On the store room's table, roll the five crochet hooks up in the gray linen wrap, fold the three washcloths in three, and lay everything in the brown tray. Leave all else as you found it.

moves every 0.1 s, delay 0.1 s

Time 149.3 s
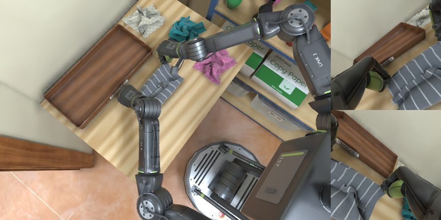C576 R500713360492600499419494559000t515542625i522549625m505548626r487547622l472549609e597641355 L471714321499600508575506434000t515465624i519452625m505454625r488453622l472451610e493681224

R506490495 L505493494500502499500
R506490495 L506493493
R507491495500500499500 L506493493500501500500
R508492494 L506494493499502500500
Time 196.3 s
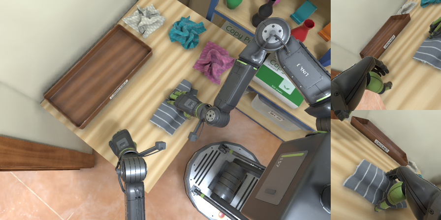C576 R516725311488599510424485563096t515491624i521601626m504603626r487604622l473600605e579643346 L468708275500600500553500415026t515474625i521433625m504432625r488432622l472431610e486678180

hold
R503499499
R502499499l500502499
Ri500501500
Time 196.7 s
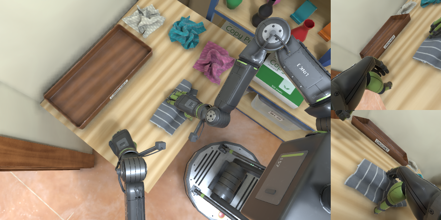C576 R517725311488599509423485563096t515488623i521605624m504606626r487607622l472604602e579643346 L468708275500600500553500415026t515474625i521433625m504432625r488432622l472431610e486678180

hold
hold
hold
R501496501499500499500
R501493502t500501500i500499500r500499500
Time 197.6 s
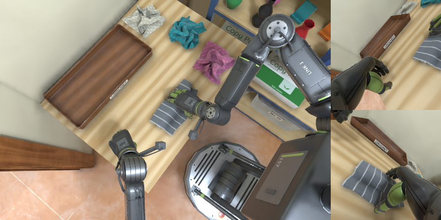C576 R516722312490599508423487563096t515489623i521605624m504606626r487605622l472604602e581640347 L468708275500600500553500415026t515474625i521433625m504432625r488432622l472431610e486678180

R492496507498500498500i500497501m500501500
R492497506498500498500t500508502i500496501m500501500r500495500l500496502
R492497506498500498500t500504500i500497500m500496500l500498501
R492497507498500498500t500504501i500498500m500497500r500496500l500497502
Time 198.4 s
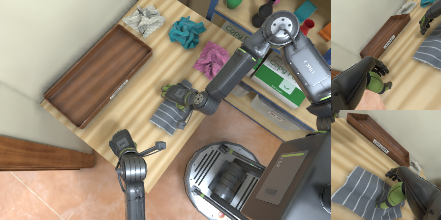C576 R509720317498600502423497563084t515499625i521597625m504599625r487596622l472596607e581637346 L468708275500600500553500415026t515474625i521433625m504432625r488432622l472431610e486677180

R497510503498500498500t500501500i501500500m500499500r500498500
R500510501t500506500i500498500m500499500
R501509500t500501500i500499500
R501508500500500500500t500506500i500496500m500498500r500496500l500497501
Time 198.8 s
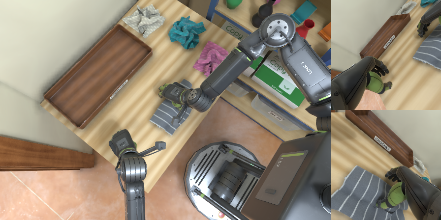C576 R507725319501600499423502563078t515501625i521594626m504595625r487593622l472594608e580640346 L468708275500600500553500415026t515474625i521433625m504432625r488432622l472431610e486677180

Rt500501500i500499500m500499500
Rt500507500i500497500m500498500
R501499500t500496500i500501500r500503500l500503499
hold
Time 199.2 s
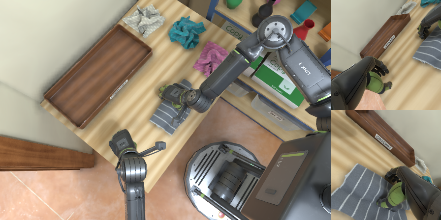C576 R507727319501600499423502563072t515505625i521591626m504594625r488589622l473591609e579641346 L468708275500600500553500415026t515474625i521433625m504432625r488432622l472431610e486677180

Rt500493499
Rt500498500
hold
Rt500501500i500501500r500496500l500497501
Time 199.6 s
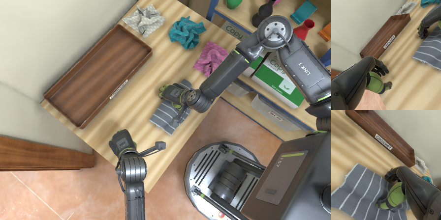C576 R507727319501600499423502563077t515500624i521592626m504593625r487593622l472594607e579642346 L468708275500600500553500415026t515474625i521433625m504432625r488432622l472431610e486677180

Rt500505500i500498500m500499500r500495500l500495502
Rt500503500m500497500r500498500l500499501
Ri500499500m500499500r500497500l500498501
Rt500507500i500496500m500497500r500497500l500497500
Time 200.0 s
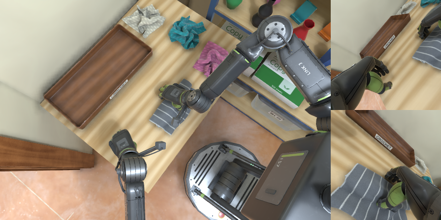C576 R507727319501600499423502563073t515504625i521591626m504592625r488589622l472591609e579642346 L468708275500600500553500415026t515474625i521433625m504432625r488432622l472431610e486677180

Rt500502500i500499500m500499500
Rt500506500i500497500m500498500r500498500
Rt500500499i500500499r500497500l500499500
Rt500505500i500497500m500498500
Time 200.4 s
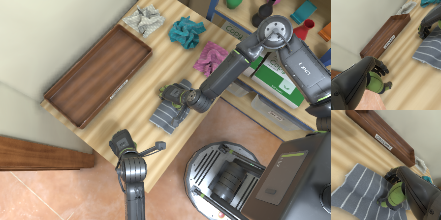C576 R507727319501600499423502563066t515508625i521588626m504589625r488586622l472587609e579642346 L468708275500600500553500415026t515474625i521433625m504432625r488432622l472431610e486677180

Rt500501500i500499500m500499500l500498500
Rt500507500i500496500m500497499r500498500l500497500
Rt500501500i500499500m500499500
Rt500506500i500497500m500498500r500498500
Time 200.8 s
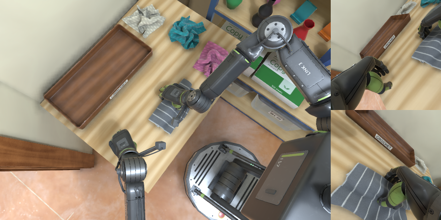C576 R507727319501600499423502563060t515511624i521585625m504587625r488583622l472584609e579642346 L468708275500600500553500415026t515474625i521433625m504432625r488432622l472431610e486677180

Rt500510499i500494500m500497500r500497500l500498500
hold
Rt500510499i500494500m500496500r500497500l500497500
Rt500508499i500494500m500495500r500496500l500496500
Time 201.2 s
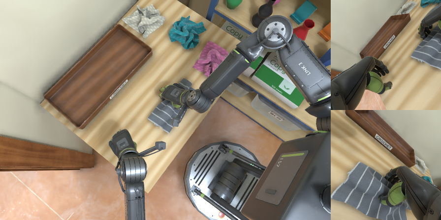C576 R507727319501600499423502563051t515517624i521582625m504584625r488581622l472582609e579642346 L468708275500600500553500415026t515474625i521433625m504432625r488432622l472431610e486677180

Rt500509499i500493500
R501501500
Rt501510499i500493499m500497500r500497500l500498500
Rt501510499r500497500
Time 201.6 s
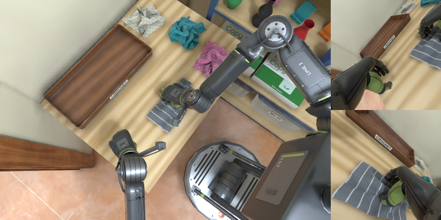C576 R507727319501600499423502563047t515518624i521580626m504581625r488578622l472579609e579641346 L468708275500600500553500415026t515474625i521433625m504432625r488432622l472431610e486677180

Ri500493499m500497500l500498500
Rt500511499r500497500
Ri500493499
Rm500497499l500499500
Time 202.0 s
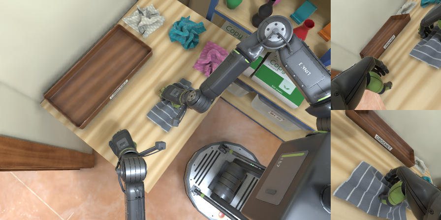C576 R507727319501600499423502563046t515518624i521579625m504580625r488577622l472576609e579641346 L468708275500600500553500415026t515474625i521433625m504432625r488432622l472431610e486677180

Ri500492499r500497500
Rt501512498
Rr500498499
Rr500497499
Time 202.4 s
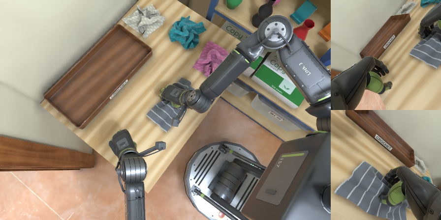C576 R507727319501600499423502563046t515518624i521579625m504579625r487577622l472576609e579641346 L468708275500600500553500415026t515474625i521433625m504432625r488432622l472431610e486677180

hold
Rr500498500
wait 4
R502500500
R502497500
R502495500
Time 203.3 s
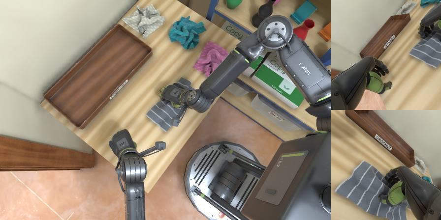C576 R507726319501600499423502563045t515519624i521579625m504579625r487577622l472576609e579641346 L468708275500600500553500415026t515474625i521433625m504432625r488432622l472431610e486677180

R501493500m500497500
R501491500l500499500
R501491500t500507499i500494500
R501491500t500504500r500499500l500498500
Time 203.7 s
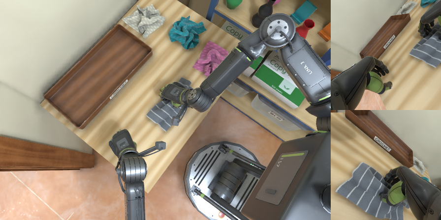C576 R507723319501600499423502563032t516527623i521573625m504576625r487575622l472575609e580639346 L468708275500600500553500415026t515474625i521433625m504432625r488432622l472431610e486677180

R501490500t500502500i500497500m500498500r500499500l500497500
R501490500t500503500i500497500m500497500r500498500l500497500
R500491501t499499501m500496500r500495500l500496500
Ri500497500m500496500r500495500
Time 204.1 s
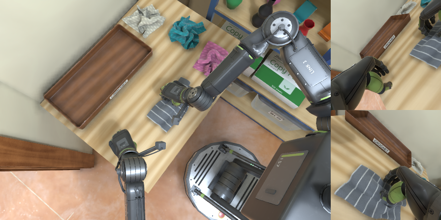C576 R507720319501600499423502563028t516529623i521570625m504574625r487574622l472572609e581637346 L468708275500600500553500415026t515474625i521433625m504432625r488432622l472431610e486677180

R501497500i500497501m500496501r500495500
Rm500496501
R501499500i500501500m500501500
Rt500505499i500498499m500499499
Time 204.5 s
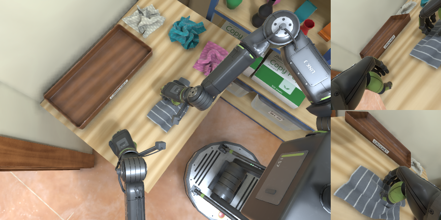C576 R507719319501600499423502563026t515527624i521567626m504569626r487568622l472570609e581637346 L468708275500600500553500415026t515474625i521433625m504432625r488432622l472431610e486677180

R501499500t500498500i500501500m500499500r500501500l500501500
R502499500
R502499501499500499500t500494500i500503500m500501500r500503500l500503500
R502499502m500502500
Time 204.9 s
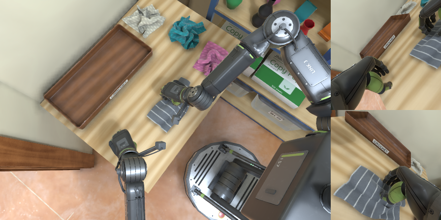C576 R507719319502600498423502563027t515526624i521568626m504569625r487569622l472571609e581637346 L468708275500600500553500415026t515474625i521433625m504432625r488432622l472431610e486677180

R502499503499500499500t500495500i500504500m500504500r500504500l500504500
R502499503499500499500
R502499503499500499500t500495500i500506500m500505500r500505500l500505500
R502499502i500504500
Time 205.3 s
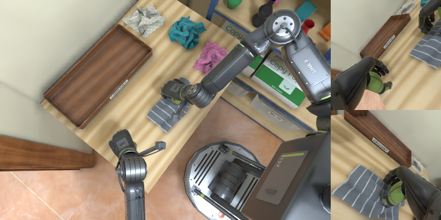C576 R507719320503600497423505563036t515521624i521572625m504572625r487573622l472575609e582637347 L468708275500600500553500415026t515474625i521433625m504432625r488432622l472431610e486677180

R502500502500500499500t500494500i500506500m500506500r500506500l501506500
hold
R501500501t500494500i500506500m500506500r500506500l501505500
R501501501l500504500
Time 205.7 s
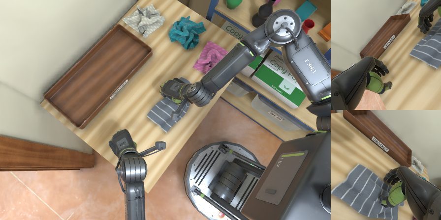C576 R507720321505600497423506563050t515514624i521579625m504579625r487580622l473582609e582637347 L468708275500600500553500415026t515474625i521433625m504432625r488432622l472431610e486677180

R501503501t500494500i500506500m500506500r500506500l500506500
R500505501500500501500m500504500
R500508500l500502500
R501509500501500502500l500501500
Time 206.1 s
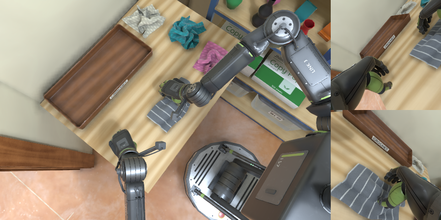C576 R507722321504600497423505563060t515509624i521585625m504585625r487585622l473587609e582638347 L468708275500600500553500415026t515474625i521433625m504432625r488432622l472431610e486677180

R501509500
R502509500501500501500
R502508500501500501500
R501506500
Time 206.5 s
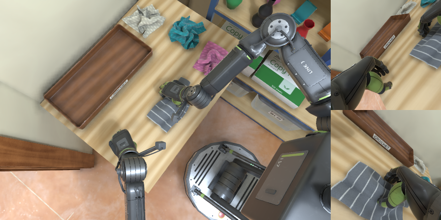C576 R507726321502600498423503563062t515508624i521585625m504585625r487585622l472588609e581641347 L468708275500600500553500415026t515474625i521433625m504432625r488432622l472431610e486677180

R501505500501500501500
R501503500t501501501
hold
hold
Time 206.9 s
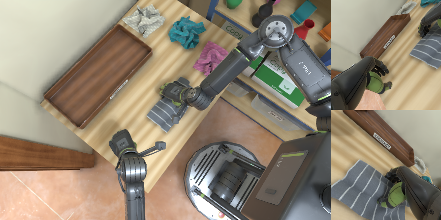C576 R507728321501600499423502563062t515508624i521585625m504585625r487585622l472588609e581642347 L468708275500600500553500415026t515474625i521433625m504432625r488432622l472431610e486677180

hold
Rt501500500
Rt500503500i500497500m500499500r500494500l500493500
Rt500508500i500495500m500497500
Rt500512499i500493500m500496499
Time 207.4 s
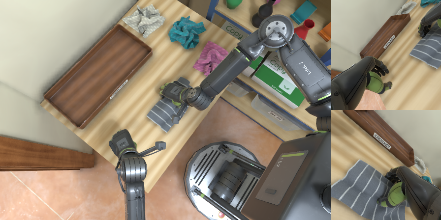C576 R507728321501600499423502563061t515508625i521584625m504585625r487583622l473584609e581642347 L468708275500600500553500415026t515474625i521433625m504432625r488432622l472431610e486677180

Rt501513499i500493500m500496500r500497500l500498500
Rt501514498i500492499m500494499r500495500l500496500
Rt500509499m500494500r500494500l500495500
Rt500506500i500494500r500498500l500495500
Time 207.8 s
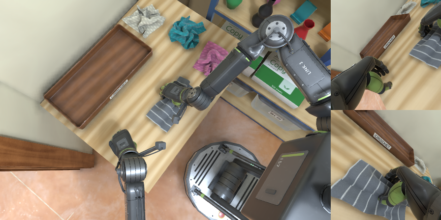C576 R507728321501600499423502563048t515516624i521579625m504580625r487578622l473579609e581642347 L468708275500600500553500415026t515474625i521433625m504432625r488432622l472431610e486677180

Rt500504500r500498499
Rt500509499i499493500m500496500r500498499l500498500
Rl500498500
R501500500t501515497i499491498m500495499
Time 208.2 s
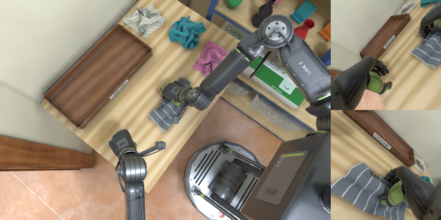C576 R507728321501600499423502563048t515515625i521578626m504578625r487576621l472575609e581642347 L468708275500600500553500415026t515474625i521433625m504432625r488432622l472431610e486677180

Rt501521496i500488498m500493499r500498500l500498500
Rt501521496i500487498
R501500500
Rt501521496r501498500l500499500
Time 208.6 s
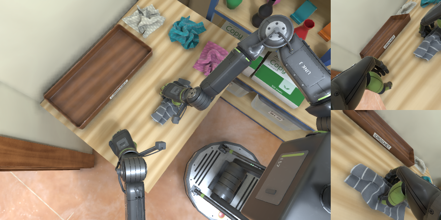C576 R507728322501600499423501563046t516516624i521577625m504577625r487576621l472573609e581642347 L468708275500600500553500415026t515474625i521433625m504432625r488432622l472431610e486677180

R502501500m500493498
Rr500498500
hold
R501501500r500498500
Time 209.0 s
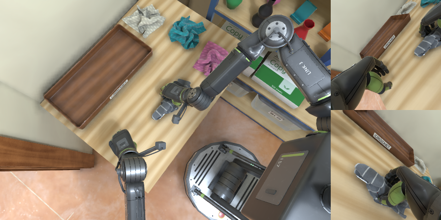C576 R507728321501600499423501563045t516516624i521577625m504576625r487575622l472572609e581642347 L468708275500600500553500415026t515474625i521433625m504432625r488432622l472431610e486677180

Rr500497500
hold
hold
Rr500497499
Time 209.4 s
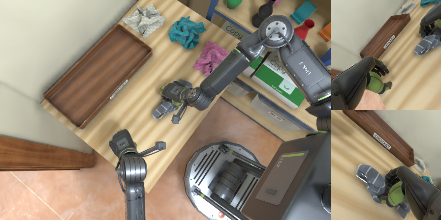C576 R507728321501600499423501563042t516518624i521576625m504575625r487574622l472572609e581642347 L468708275500600500553500415026t515474625i521433625m504432625r488432622l472431610e486677180

Rt501520496i500488498l500499500
hold
hold
hold
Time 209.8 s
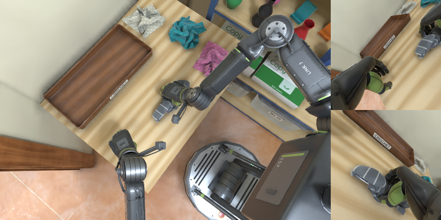C576 R507728321501600499423502563044t516517624i521576625m504576625r487575621l472571609e581642347 L468708275500600500553500415026t515474625i521433625m504432625r488432622l472431610e486677180

Rr501498500
hold
hold
hold
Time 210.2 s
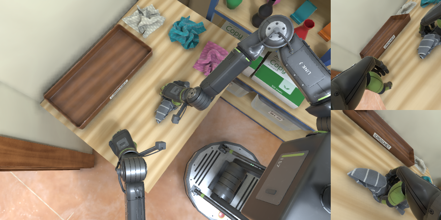C576 R507728321501600499423502563044t516516624i521576625m504576625r488575622l472571609e581642347 L468708275500600500553500415026t515474625i521433625m504432625r488432622l472431610e486677180

hold
hold
hold
hold
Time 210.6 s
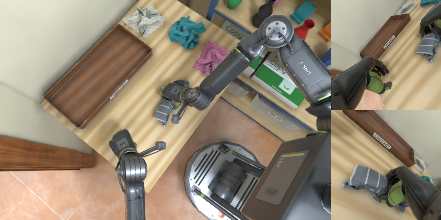C576 R507728321501600499423502564044t516516624i522575625m504576625r488575622l472571609e581642347 L468708275500600500553500415026t515474625i521433625m504432625r488432622l472431610e486677180

hold
hold
hold
hold
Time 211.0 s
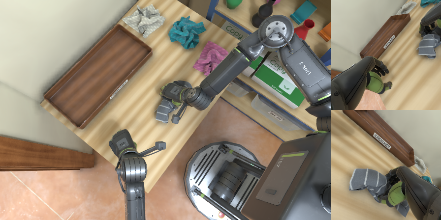C576 R507728321501600499423502564044t516516624i522575625m504575625r488575622l472571609e581642347 L468708275500600500553500415026t515474625i521433625m504432625r488432622l472431610e486677180

hold
hold
hold
hold
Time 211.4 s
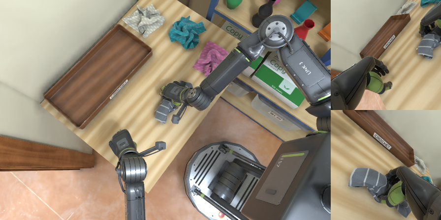C576 R507728321501600499423502563044t517516624i521575625m504575625r488575622l472571609e581642347 L468708275500600500553500415026t515474625i521433625m504432625r488432622l472431610e486677180

hold
hold
hold
hold
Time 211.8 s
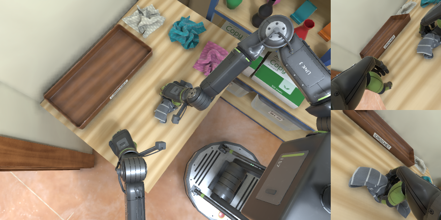C576 R507728321501600499423502563044t517516624i521575625m504575625r488575622l472571609e581642347 L468708275500600500553500415026t515474625i521433625m504432625r488432622l472431610e486677180

hold
hold
hold
Rr500497499
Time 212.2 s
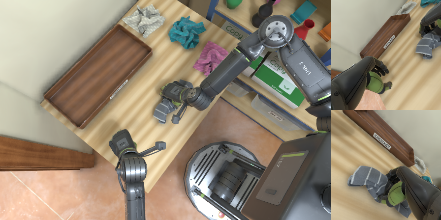C576 R507728321501600499423501563044t517516624i521575625m504575625r488575622l472571609e581642347 L468708275500600500553500415026t515474625i521433625m504432625r488432622l472431610e486677180

hold
hold
hold
Rr500498500
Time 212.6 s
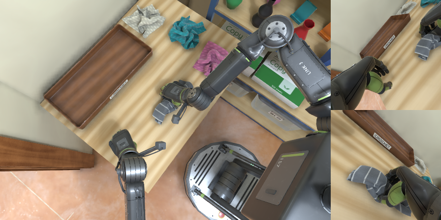C576 R507728321501600499423501563044t517516624i521575625m504575625r488575621l472571609e581643347 L468708275500600500553500415026t515474625i521433625m504432625r488432622l472431610e486677180

hold
hold
hold
hold
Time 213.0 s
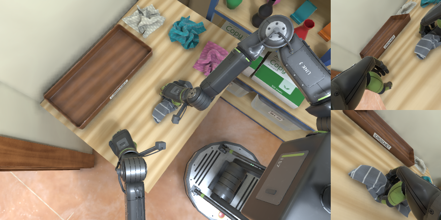C576 R507728321501600499423501563044t517516624i521575625m504575625r487575622l472571609e581643347 L468708275500600500553500415026t515474625i521433625m504432625r488432622l472431610e486677180

hold
hold
hold
hold
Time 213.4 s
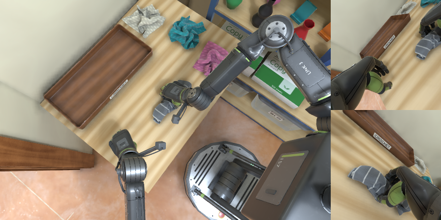C576 R507728321501600499423502563044t517516624i521576625m504575625r487575622l472571609e581642347 L468708275500600500553500415026t515474625i521433625m504432625r488432622l472431610e486677180

hold
hold
hold
hold
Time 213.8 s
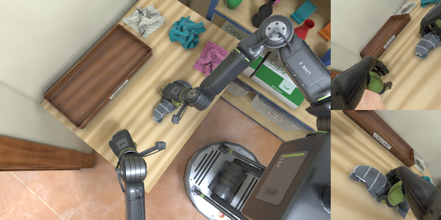C576 R507728321501600499423502563044t517516624i521575625m504575625r487575622l472571609e581642347 L468708275500600500553500415026t515474625i521433625m504432625r488432622l472431610e486677180

hold
hold
hold
hold
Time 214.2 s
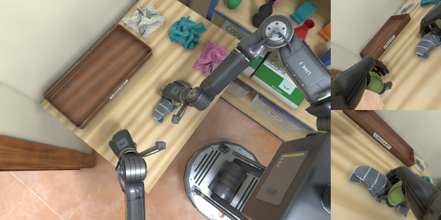C576 R507728321501600499423502563044t517516624i521575625m504575625r487575622l472571609e581642347 L468708275500600500553500415026t515474625i521433625m504432625r488432622l472431610e486677180

hold
hold
hold
Rt500515497i499490498m500494499r500497500l500497500
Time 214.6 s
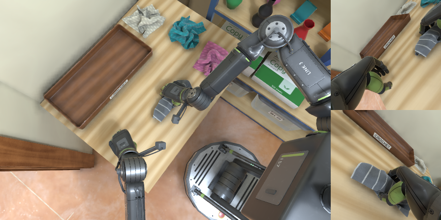C576 R507728321501600499423501563029t517527623i521571625m504572624r487574622l472571609e581643347 L468708275500600500553500415026t515474625i521433625m504432625r488432622l472431610e486677180

Ri499490499m500494500
Rl500497500
Rt500509498i500491499m500495500r500497499l500496500
Rt500510497i500490498m500495499l501498500
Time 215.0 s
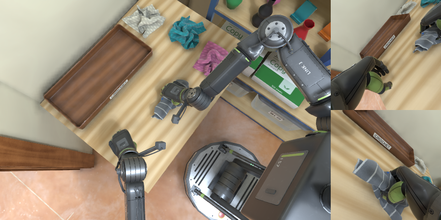C576 R507728322501600499423501563018t517534622i521566625m504567624r487572622l472569609e581643347 L468708275500600500553500415026t515474625i521433625m504432625r488432622l472431610e486677180

Rm500495499
Rt500510497i500492498l501498500
Rr500499500l500498500
Ri500494499m500498500
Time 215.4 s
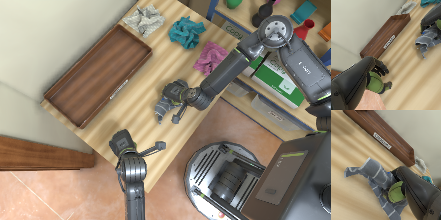C576 R507728321501600499423502563009t516537621i521561623m504562624r487570621l473568610e581643347 L468708275500600500553500415026t515474625i521433625m504432625r488432622l472431610e486677180

Rt501508498i500494499m500497500
Rt500509498r500499500
Ri499494499
Rt500510497i499494499m500498500
